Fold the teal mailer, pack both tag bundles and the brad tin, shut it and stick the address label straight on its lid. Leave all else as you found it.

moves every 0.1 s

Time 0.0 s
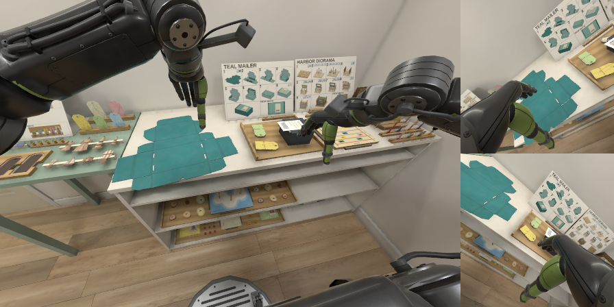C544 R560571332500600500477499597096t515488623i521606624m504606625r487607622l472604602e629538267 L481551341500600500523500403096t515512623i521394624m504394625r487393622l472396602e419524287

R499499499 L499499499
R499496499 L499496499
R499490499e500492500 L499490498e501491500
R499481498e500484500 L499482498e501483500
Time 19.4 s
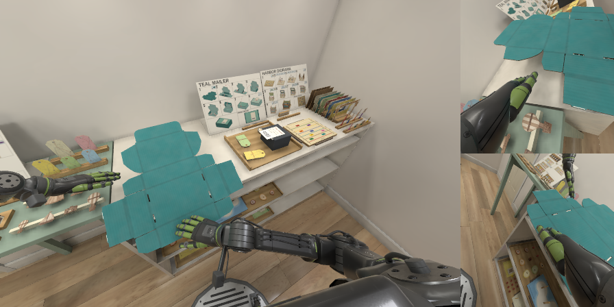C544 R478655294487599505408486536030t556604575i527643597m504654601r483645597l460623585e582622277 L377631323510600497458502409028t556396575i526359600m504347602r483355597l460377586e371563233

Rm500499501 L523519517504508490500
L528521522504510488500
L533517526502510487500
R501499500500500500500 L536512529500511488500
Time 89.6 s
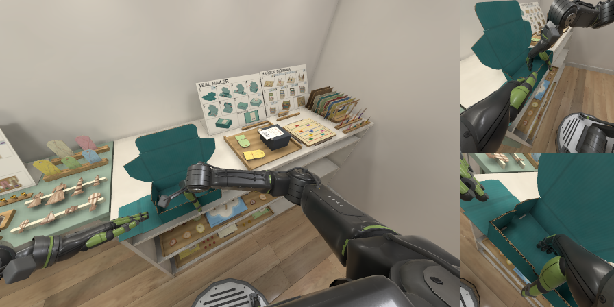C544 R465636326509599491435513575089t515495624i522599625m504599626r487600621l472599605e553595314 L430622278545588485469499405025t555396574i526362604m504350606r483358601l460378586e395609196

L488520479514506508500r499497496
L488520479514506508500
L488520480514506509500
L488521480514506509500i500501500
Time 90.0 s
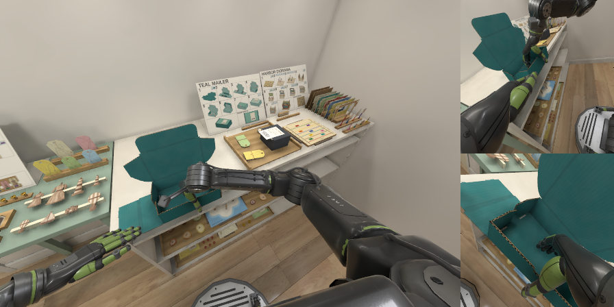C544 R465636326509599491435513575089t515495624i522599625m504600625r487600621l472599605e553595315 L424631269533594501460515410027t555396574i527359600m504350606r482358601l460378586e409610180

L489522481514505509500r500497496
L495525487513500510500i500501500
Rm501513499 L501529493512496511500i500495494
L507531497510492510500
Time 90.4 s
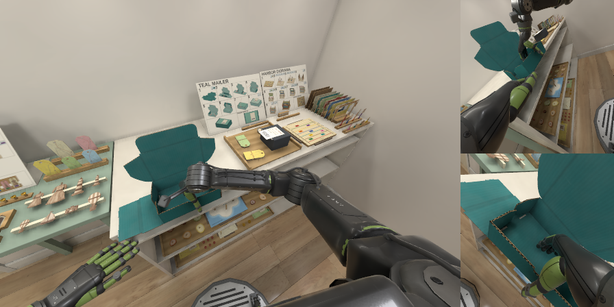C544 R465636326509599491435513575089t515495624i522599625m504600625r487600621l472599605e553595315 L422642264519596520458526413026t555396574i526361602m504350606r483358601l460378586e427611169

L509532500509489510500e552499484
Rm501512500 L510532502509488510500e543491483
L509531502509489510500i501497496e532485483
L509531502510489510500e525484485
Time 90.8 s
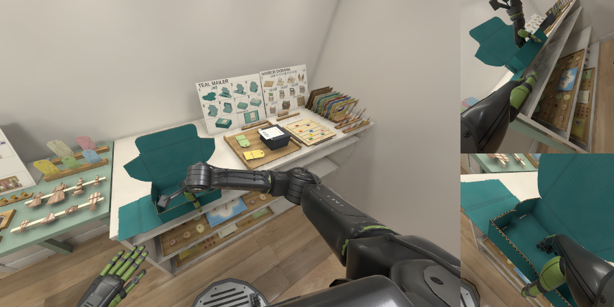C544 R465636326509599491435513575089t515495624i522599625m504600625r487600621l472599605e553595315 L426655265500594535469533411027t555396574i526359601m504350606r483358601l460378586e445608162

L507530506509488511500i500501500e517489491
L501521520506489511500i500497496e510506505
Rm501511500 L495511534504490510500e510522520
L493503537502492508500e510526525
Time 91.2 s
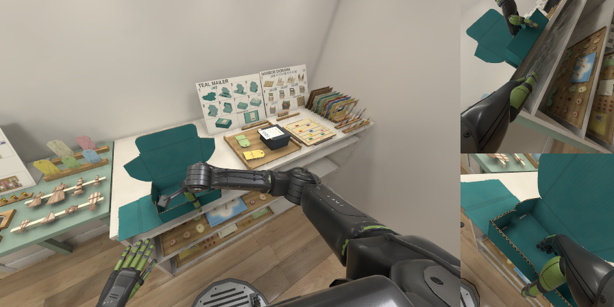C544 R465636327509599491435513575089t515495624i522599625m504600625r487600621l472599605e553595315 L425663274480589541478537410026t555396574i526360601m504350606r483358601l460378586e451610164

L493500530501494505500e508520522
L495499517500497503500i500501500e504510513
L498500506i501497496e501503504
Le500500499
